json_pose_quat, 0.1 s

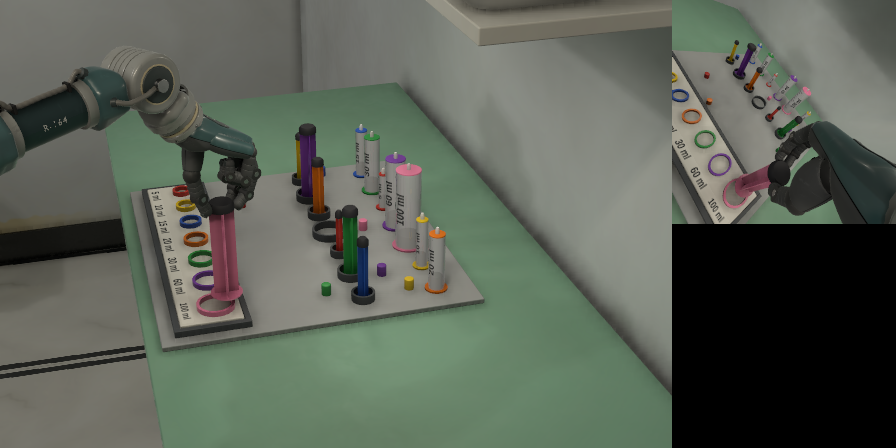R 485 -220 175, 1 0 -100, 80 60 0, 27, tips 15 25 124, 24 67 125, 6 67 125, -10 43 56, -22 41 51. Camera 590 -1510 805, 3 89 -46, 100 -4 -2
{"arm": {"position": [0.485, -0.220, 0.175], "rotation": [0.003, 0.447, 0.895, 0.000], "gripper": 0.027, "thumb": [0.015, 0.025, 0.124], "index": [0.024, 0.067, 0.125], "middle": [0.006, 0.067, 0.125], "ring": [-0.010, 0.043, 0.056], "little": [-0.022, 0.041, 0.051]}}

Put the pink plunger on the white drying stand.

{"arm": {"position": [0.471, -0.224, 0.172], "gripper": 0.013, "thumb": [0.016, 0.038, 0.121], "index": [0.023, 0.060, 0.123], "middle": [0.006, 0.060, 0.123], "little": [-0.021, 0.041, 0.052]}}
